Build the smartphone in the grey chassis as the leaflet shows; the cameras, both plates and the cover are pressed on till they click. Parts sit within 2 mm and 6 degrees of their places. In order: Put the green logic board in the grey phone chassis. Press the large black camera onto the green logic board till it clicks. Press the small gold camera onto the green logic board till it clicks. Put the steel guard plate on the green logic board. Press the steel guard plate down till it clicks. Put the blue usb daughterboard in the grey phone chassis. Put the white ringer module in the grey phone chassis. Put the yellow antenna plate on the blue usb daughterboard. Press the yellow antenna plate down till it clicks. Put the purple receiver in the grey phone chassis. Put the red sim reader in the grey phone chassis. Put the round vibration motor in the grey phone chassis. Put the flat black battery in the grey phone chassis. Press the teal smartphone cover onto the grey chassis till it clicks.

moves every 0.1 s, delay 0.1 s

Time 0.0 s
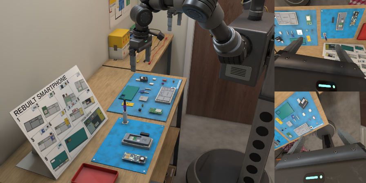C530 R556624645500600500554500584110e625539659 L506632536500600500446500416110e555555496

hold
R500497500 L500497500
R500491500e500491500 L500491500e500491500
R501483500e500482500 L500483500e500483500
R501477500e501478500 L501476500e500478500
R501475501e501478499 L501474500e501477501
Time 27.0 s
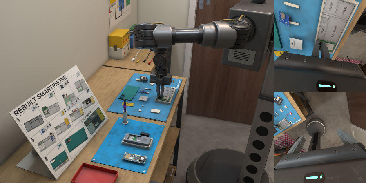C530 R604604682500600500554500584110e669510685 L534698584500600500595500468008e511599537

L500506500
L500508500
hold
hold
L500505500
L500502500
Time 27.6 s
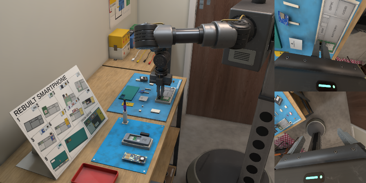C530 R604604682500600500554500584110e669510685 L534698584500600500595500468008e511599537

L500500500
L500499500
L500499500500500501500
hold
hold
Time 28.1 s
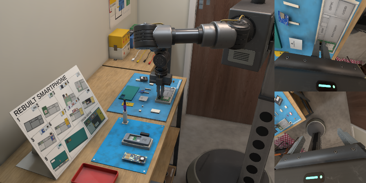C530 R604604682500600500554500584110e669510685 L534698584500600500595500468008e511599537

hold
hold
L500501500500500500510
L500501500500500500505
hold
hold
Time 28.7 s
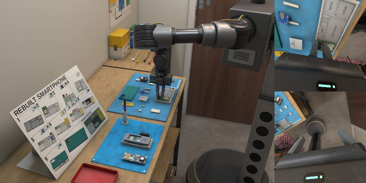C530 R604604682500600500554500584110e669510685 L534698584500600500595500468013e511599537

L500499500
L500497500
L500495500
L499492500500497500500
L497490500500493500513
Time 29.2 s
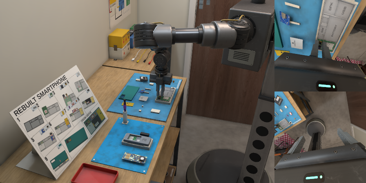C530 R604604683500600500554500584110e669510685 L534697584500600500595500469013e511598537

L492491500500483500500
L486493500500472500526
L482496499500464500500
L480499499500459500523
L479500499500457500500e501501494
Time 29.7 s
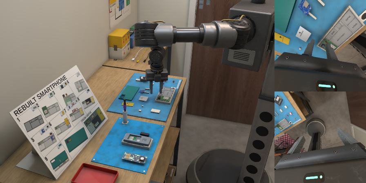C530 R604604683500600500554500584110e669510685 L527693584500600500599500516046e511596533

L479500500500456500500e501500496
Re500500500 L479501500500456500500e501501495
L479503499500457501500e500503495
L481505499500462501500e500504498
L485506499500469500500
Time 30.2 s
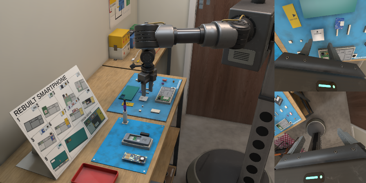C530 R604604683500600500554500584110e669510685 L515694584500600500556500583052e512596530

L490504500500479500500
L495503500500490501500
L499502500500496501500
L500500500
hold
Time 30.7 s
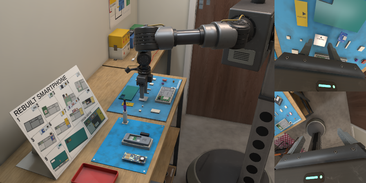C530 R604604683500600500554500584110e669510685 L512696584500600500531500595052e512599530

hold
L500505500
L501510500
L501512500
L500510500
L500506500
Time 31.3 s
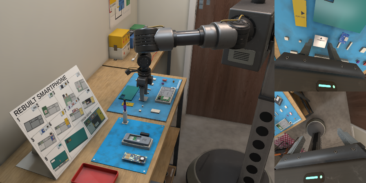C530 R604604683500600500554500584110e669510685 L512699584500600500531500595052e512601531

L500504500
hold
hold
L500500500500500500489
hold
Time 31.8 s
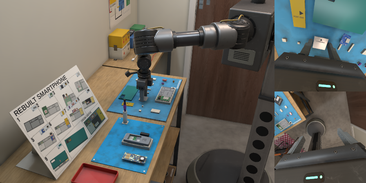C530 R604604682500600500554500584110e669510685 L512702584500600500531500595052e512602531

hold
hold
L500499500
L500495500500500500496
L501491500
L504487499
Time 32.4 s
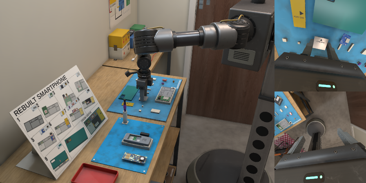C530 R604604683500600500554500584110e669510685 L512701584500600500531500595044e512602531

L508484499
L519485498
L531489496
L540496494e500497499
L545501493e500502504
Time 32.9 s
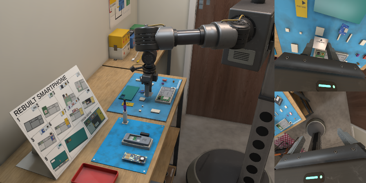C530 R604604683500600500554500584110e669510685 L520694582499600500531500595044e512598529

L544504494e498505509
L537505495
L524505497
L513504499
hold
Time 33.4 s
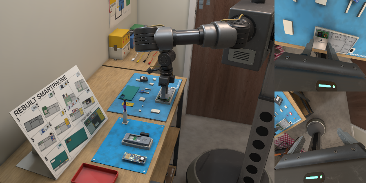C530 R604604683500600500554500584110e669510685 L540695579499600500531500595044e511601533

hold
hold
L500503500
L500505500
L500506500
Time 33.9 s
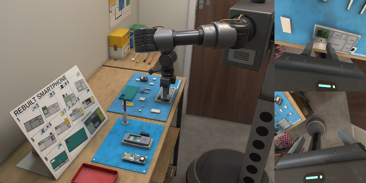C530 R604604682500600500554500584110e669510685 L541697579500600500531500595044e511601533

L500505500
L500503500
L500502500
hold
hold
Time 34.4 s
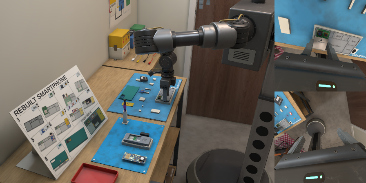C530 R604604682500600500554500584110e669510685 L541698579499600500531500595044e511603534

hold
L500501500500500499510
L500501500500500500504
hold
hold
L500499500
